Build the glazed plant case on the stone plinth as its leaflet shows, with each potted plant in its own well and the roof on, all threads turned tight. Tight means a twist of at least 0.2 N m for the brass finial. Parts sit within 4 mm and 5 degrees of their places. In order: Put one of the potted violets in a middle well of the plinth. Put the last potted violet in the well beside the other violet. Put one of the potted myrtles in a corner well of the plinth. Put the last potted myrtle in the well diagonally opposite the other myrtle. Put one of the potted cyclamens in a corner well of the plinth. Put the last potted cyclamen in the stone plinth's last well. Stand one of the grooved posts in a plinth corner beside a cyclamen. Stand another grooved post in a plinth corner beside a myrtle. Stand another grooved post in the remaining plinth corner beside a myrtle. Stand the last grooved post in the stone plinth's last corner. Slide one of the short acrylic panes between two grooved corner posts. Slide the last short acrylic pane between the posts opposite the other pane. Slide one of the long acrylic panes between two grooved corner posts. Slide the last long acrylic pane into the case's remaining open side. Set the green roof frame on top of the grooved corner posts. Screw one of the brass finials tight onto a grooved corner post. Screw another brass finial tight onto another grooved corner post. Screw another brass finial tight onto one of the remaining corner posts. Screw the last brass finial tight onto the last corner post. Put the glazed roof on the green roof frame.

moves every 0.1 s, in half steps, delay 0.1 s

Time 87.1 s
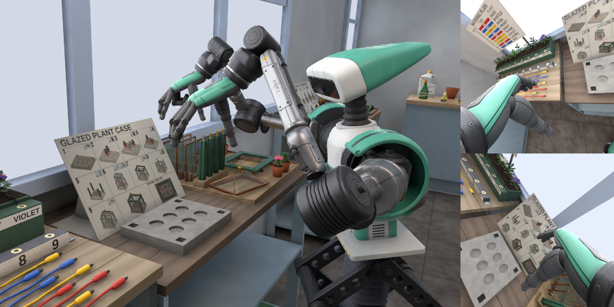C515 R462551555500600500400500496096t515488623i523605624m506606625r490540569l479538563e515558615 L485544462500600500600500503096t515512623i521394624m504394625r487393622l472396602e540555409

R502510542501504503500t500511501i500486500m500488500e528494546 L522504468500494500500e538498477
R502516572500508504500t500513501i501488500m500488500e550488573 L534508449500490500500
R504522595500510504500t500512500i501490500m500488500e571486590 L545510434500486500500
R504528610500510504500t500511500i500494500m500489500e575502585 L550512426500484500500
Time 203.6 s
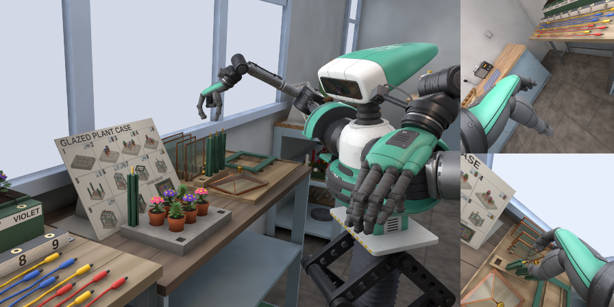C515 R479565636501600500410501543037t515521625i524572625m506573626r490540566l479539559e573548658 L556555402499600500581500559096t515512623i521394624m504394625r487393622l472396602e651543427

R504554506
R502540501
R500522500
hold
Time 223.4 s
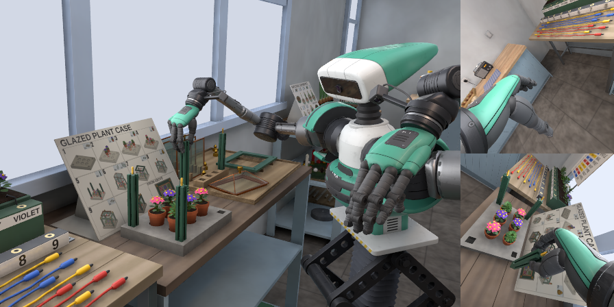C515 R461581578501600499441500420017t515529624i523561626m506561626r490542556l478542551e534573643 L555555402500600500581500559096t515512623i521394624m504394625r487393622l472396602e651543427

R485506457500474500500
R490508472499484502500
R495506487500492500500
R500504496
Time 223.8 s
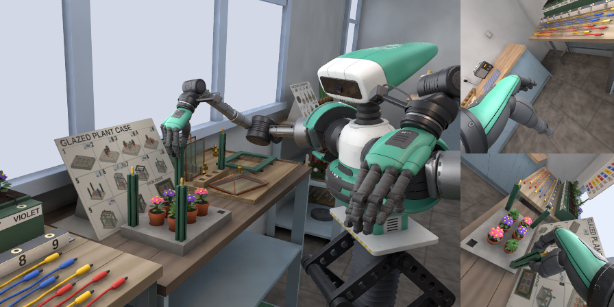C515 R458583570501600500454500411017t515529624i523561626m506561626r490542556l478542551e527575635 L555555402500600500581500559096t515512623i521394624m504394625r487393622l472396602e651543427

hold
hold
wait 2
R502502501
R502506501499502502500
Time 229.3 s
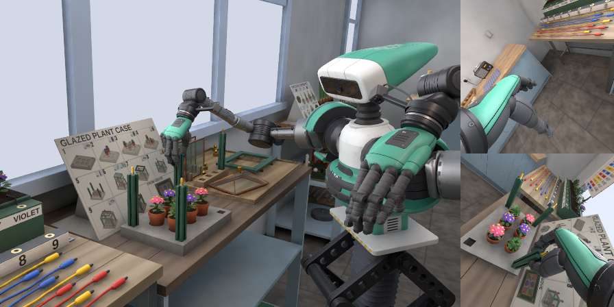C515 R458590569500600498453499412017t515529624i523561626m507561626r490543556l478542551e529578636 L555555402500600500581500559096t515512623i521394624m504394625r487393622l472396602e651543427

R500508500
R500504500
hold
hold
R500498500t501512497i499494499m499494498
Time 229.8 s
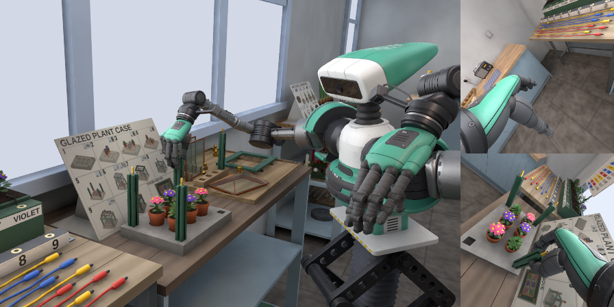C515 R458591569500600498453499412017t515529624i523561626m506561626r490543556l478542551e529579636 L556555402500600500581500559096t515512623i521394624m504394625r487393622l472396602e651543427

R500496500t500504499i500498499m500498499
Rt500499500i500501500m500501500
Rt500499500m500501500
Rt500499500i500502500m500502500
Rt500498500i500503500m500502500
Rt500494500i500507500m500507500r500499502l500499501
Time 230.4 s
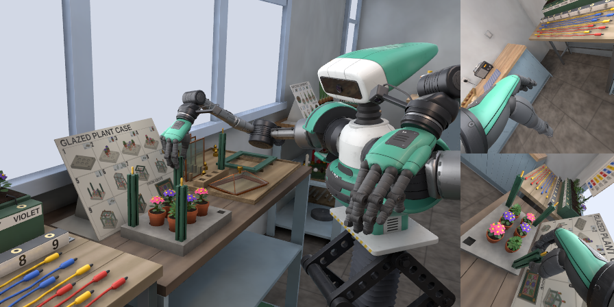C515 R458591569500600498453499412021t515527625i524563626m506564626r490543556l478542551e529578636 L555555402500600500581500559096t515512623i521394624m504394625r487393622l472396602e651543427

Rt500493500i500509500m500509500r500497503l500499503
Rt500496500r500498506l501498506
Rr500499505l500499504
hold
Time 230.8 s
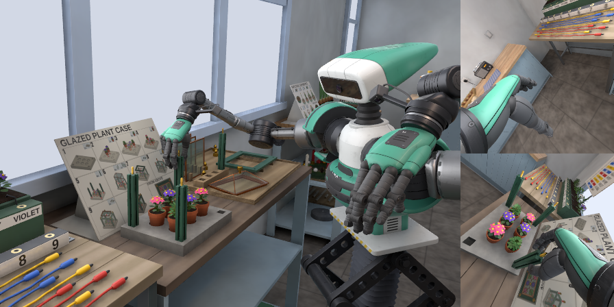C515 R458591569500600498453499412036t514521625i524572626m506572626r490540561l478540555e529578636 L555555402500600500581500559096t515512623i521394624m504394625r487393622l472396602e651543427

R502488501r500500502l500500502
R502470501r500500502
R500446500r500500502
R501428503r500500502l501500502
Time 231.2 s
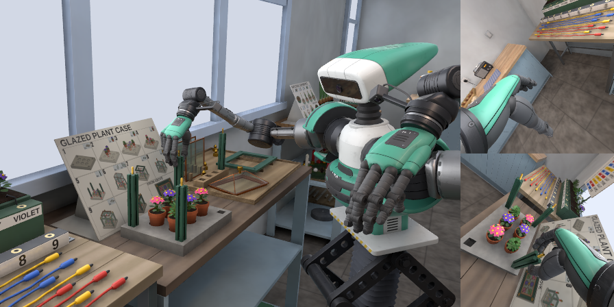C515 R458587569500600498453499412037t514521625i524573626m506573626r490540564l478540557e528578636 L555555402500600500581500559096t515512623i521394624m504394625r487393622l472396602e651543427

R505424513
R510440528
R518464551l500499501
R527484576500498500500
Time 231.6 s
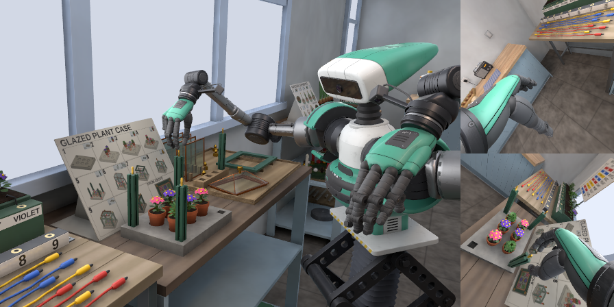C515 R459574573500600498453499412037t514521625i524573626m506573626r490540566l479540559e526573634 L555555402500600500581500559096t515512623i521394624m504394625r487393622l472396602e651543427

R534494594
R537500604500498500500e566484560
R538500607
R539500609503498499500
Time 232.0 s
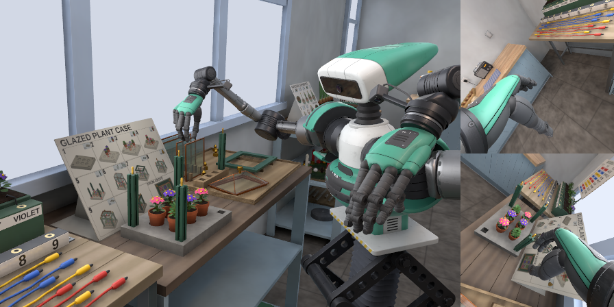C515 R466573592500600498454498411037t514521625i524573626m506573626r490540566l478539560e536571644 L555555402500600500581500559096t515512623i521394624m504394625r487393622l472396602e652543427

R539500609503496499500
R537500609
R538500607
R540500608501498498500
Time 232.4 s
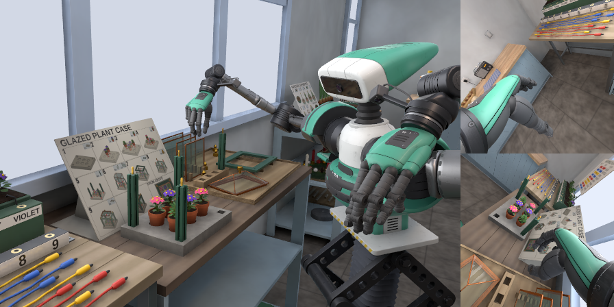C515 R473574614499600499455499411037t514521625i524573626m506573626r490540566l478539560e551565654 L555555402500600500581500559096t515512623i521394624m504394625r487393622l472396602e652543427

R539500609
R539502609e558450511
R539502609500498500500e547466507
R537502609e533476503
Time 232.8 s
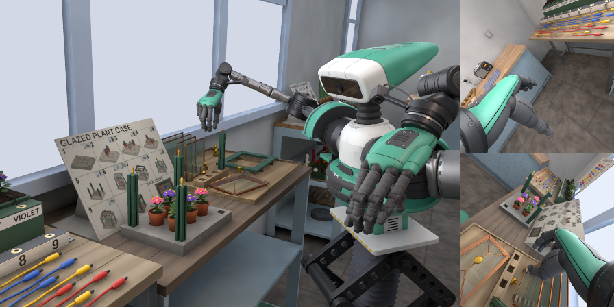C515 R481574636500600499456499410037t514521625i524573626m506573626r490540566l478539560e566554658 L556555402500600500581500559096t515512623i521394624m504394625r487393622l472396602e652543427

R536500602e521484502
R534502590503498499500e513492501
R525500569e506496500
R516504546
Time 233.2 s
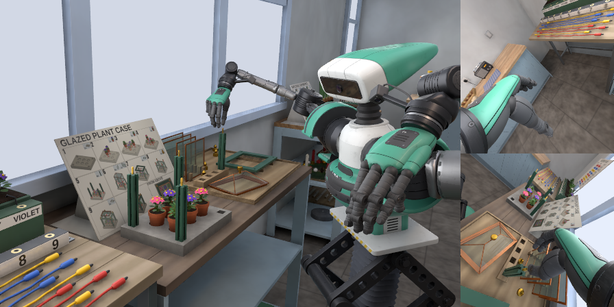C515 R488574655499600499457499410037t514521625i524573626m506573626r490540566l478539560e572550658 L556555402500600500581500559096t515512623i521394624m504394625r487393622l472396602e651543427

R507504525
hold
hold
R501500498
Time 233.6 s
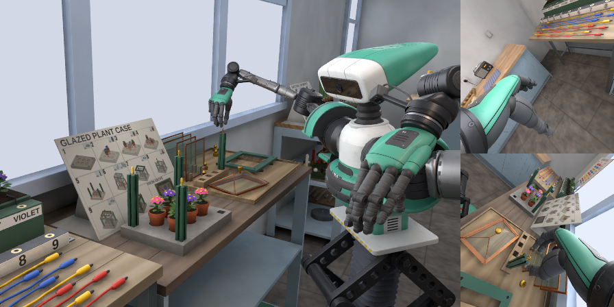C515 R490575660499600500457500410037t514521625i524573626m506573626r490540566l478539560e572550658 L555555402500600500581500559096t515512623i521394624m504394625r487393622l472396602e652543427

hold
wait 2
R501514498
R501528498
R502542496
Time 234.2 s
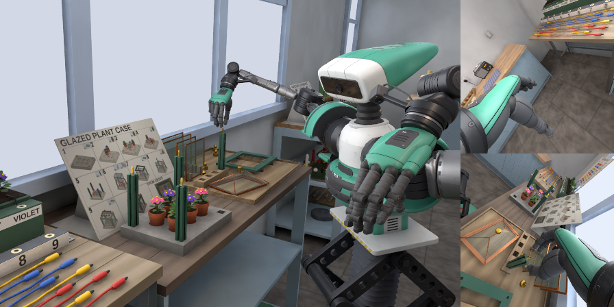C515 R490576660500600500457500410037t514521625i524573626m506573626r490540566l478539560e573550659 L555555402500600500581500559096t515512623i521394624m504394625r487393622l472396602e652543427

R502548496498502499500
R501550498
R500548500
R500540500
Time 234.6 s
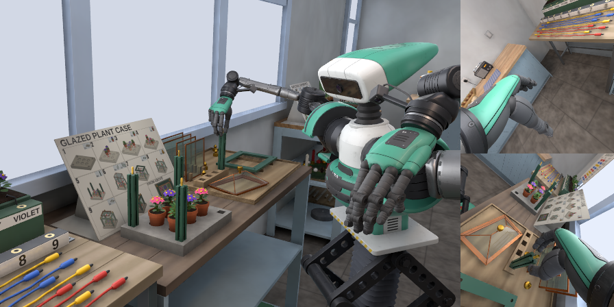C515 R490585659500600500456500410037t514521625i524573626m506573626r490540566l478539560e576549659 L555555402500600500581500559096t515512623i521394624m504394625r487393622l472396602e652543427

R500530500
hold
hold
hold
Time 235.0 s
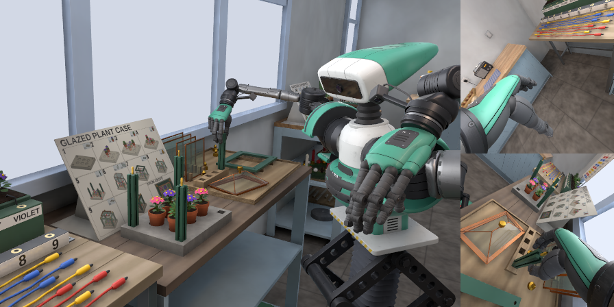C515 R490591659500600499457500410037t514521625i524573626m506573626r490540566l478539560e577549659 L555555402500600500581500559096t515512623i521394624m504394625r487393622l472396602e652543427

R500500500
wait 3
Rt501506500i500494500m500494500
hold
Rt500506500i500493500m500494500
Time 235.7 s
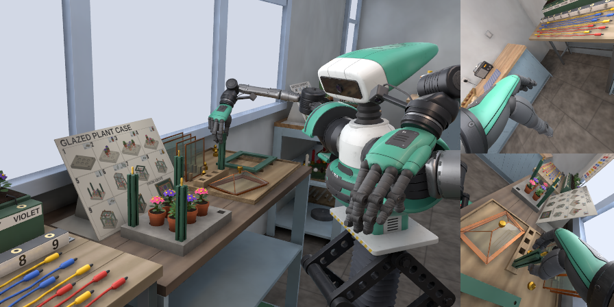C515 R490591659500600499456500410031t515524625i524569626m506570626r490540566l478539560e577549659 L555555402500600500581500559096t515512623i521394624m504394625r487393622l472396602e652543427

Rt500505500i500493500m500494500
Rt500505500i500493500m500494500
Rt500505499i500493499m500494499
Rt500503499i500497499m500498499
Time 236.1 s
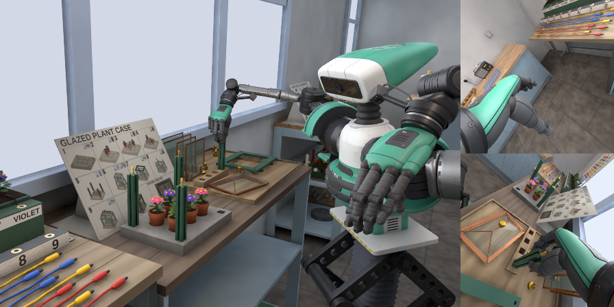C515 R490591659500600499456500410019t515528625i524562626m506563626r490540566l478539560e577549659 L555555402500600500581500559096t515512623i521394624m504394625r487393622l472396602e652543427

Rt501509497i499496498m500497498r500500499l501500499
Rt502516496i499494498m500494498r500500497l501500497
Rt502518495i498492498m499492497
Ri498491497r500500497l501500497
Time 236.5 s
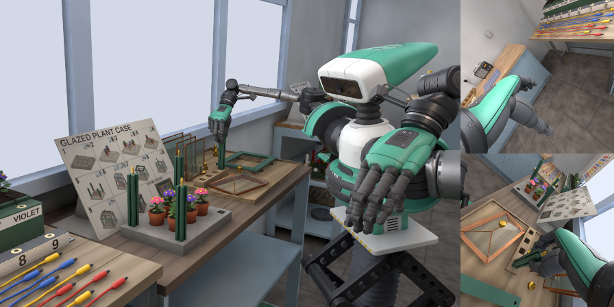C515 R490591659500600499456500410017t515530624i524562626m507562626r490540564l479539558e577549659 L555555402500600500581500559096t515512623i521394624m504394625r487393622l472396602e652543427

Rr500500497l501501497
hold
Ri499491497r500500497l500500498
Rl500500498
R502496501r500501497l500500498
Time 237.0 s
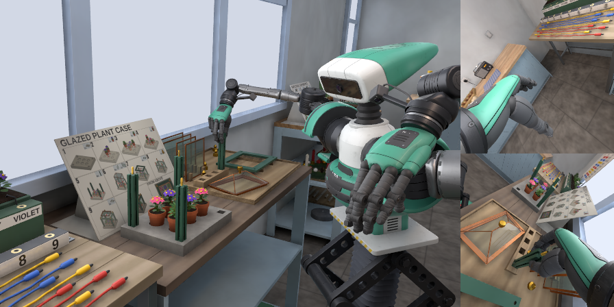C515 R490591659500600499456500410017t515530624i523561626m506562626r490540560l479540554e577549659 L555555402500600500581500559096t515512623i521394624m504394625r487393622l472396602e652543427

R502478501
R501456498l500501499
R500432496
R499420491t501517495r500501499l500501499
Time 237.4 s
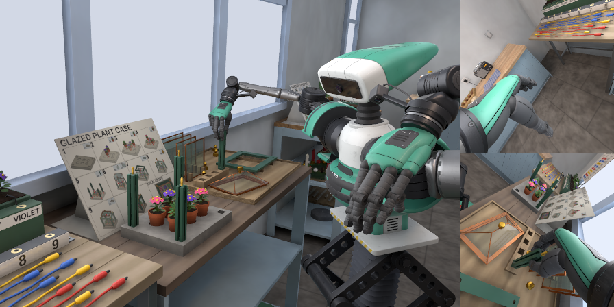C515 R490587659500600499456500410017t515530624i524561626m506562626r490541558l479540552e576549659 L555555402500600500581500559096t515512623i521394624m504394625r487393622l472396602e652543427

R501430477
R501450455
R503470425r499501499l500501499
R503482404
